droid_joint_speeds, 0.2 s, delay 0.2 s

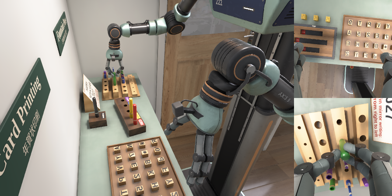R joints 3 37 84 38 -83 7, 451 -467 125, 9 1 -100, 98 -19 9, 3, tips 0 -11 144, 12 9 146, -12 9 146. L joints -11 15 137 13 -103 101, 402 265 268, 37 0 -93, 0 -100 0, 126, tips 0 75 145, 12 -74 147, -12 -74 147. Torso joints 914. Base. Camera 567 527 625, -25 -79 -56, -95 30 0

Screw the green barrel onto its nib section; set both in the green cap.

[0.19, -0.03, -0.25, 0.10, -0.16, -2.12, 1.00, 0.000, 0.000, 0.000, 0.000, 0.000, 0.000, 0.000, 0.000, 0.000, 0.00, -0.01, 0.00, 0.00, 0.00, 0.00, 0.00, 0.000, 0.000, 0.000, 0.000, 0.000, 0.000, 0.000, 0.000, 0.000, 0.000, 0.000, 0.000, 0.00]
